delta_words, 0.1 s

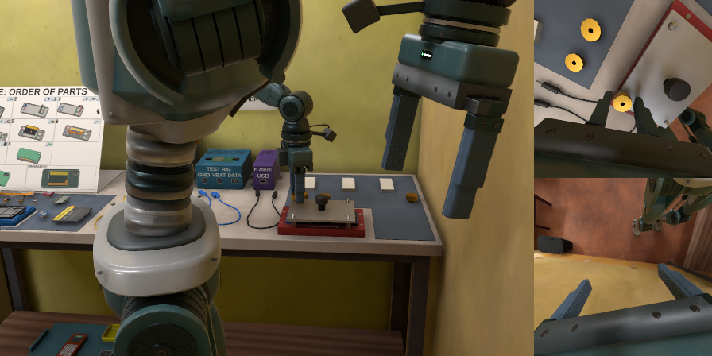R 136 162 456, -17 98 -2, -21 -2 98, 110. L 58 447 1162, 0 100 0, 18 0 -98, 36. Base. Camera 500, -1 33 94, 100 3 0

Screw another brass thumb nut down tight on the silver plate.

L right 3 up 7 away 4 ccw 14 B500500500
